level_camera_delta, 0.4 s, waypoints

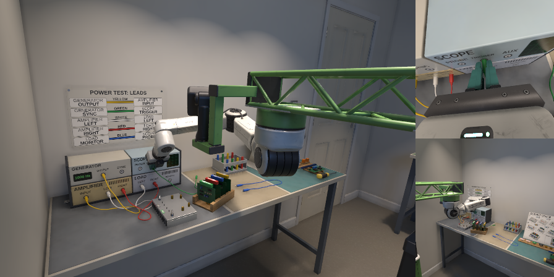R -253 402 1047, -38 70 61, 85 0 53, 11. Base. Camera 548, 1 24 97, 100 -4 0

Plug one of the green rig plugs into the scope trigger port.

R500500502501500500510 B500500500
